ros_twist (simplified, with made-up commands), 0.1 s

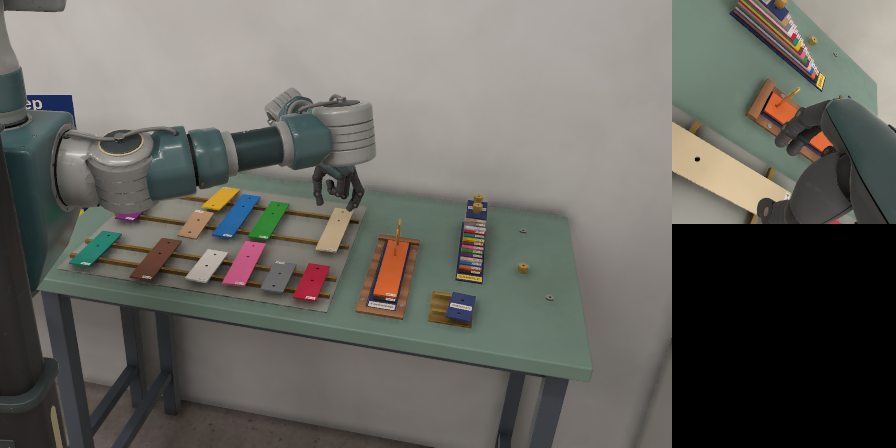R 478 -473 94, -2 0 -100, -19 -98 0, 50, tips 15 14 125, 24 80 125, 7 79 125, -10 40 66, -22 39 59. Base. Camera -862 -474 768, 88 0 -48, 2 -100 4

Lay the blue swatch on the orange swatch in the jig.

twist: {linear: {x: 0.105, y: 0.207, z: -0.038}, angular: {x: 0.00, y: 0.00, z: 0.00}}
gripper: {position: 0.050}
thumb: {thumb_x: 0.000, thumb_y: 0.000, thumb_z: 0.000}
index: {index_x: 0.000, index_y: 0.000, index_z: 0.000}
middle: {middle_x: 0.000, middle_y: 0.000, middle_z: 0.000}
ring: {ring_x: 0.000, ring_y: 0.000, ring_z: 0.000}
little: {little_x: 0.000, little_y: 0.000, little_z: 0.000}
cmd_vel: {linear: {x: 0.000, y: 0.000}, angular: {z: 0.00}}
